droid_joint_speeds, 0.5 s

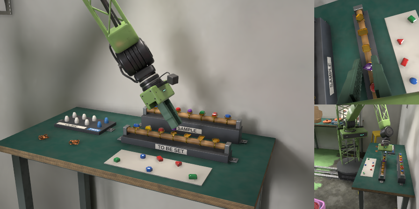R joints -11 44 105 97 -22 117, 959 85 73, 50 -28 -82, -49 -87 0, 20. Torso joints 581. Camera 816 -831 432, 8 95 -30, 100 -9 0

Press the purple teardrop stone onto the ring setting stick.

[0.00, 0.01, 0.00, -0.01, -0.01, 0.03, 1.00, 0.000]
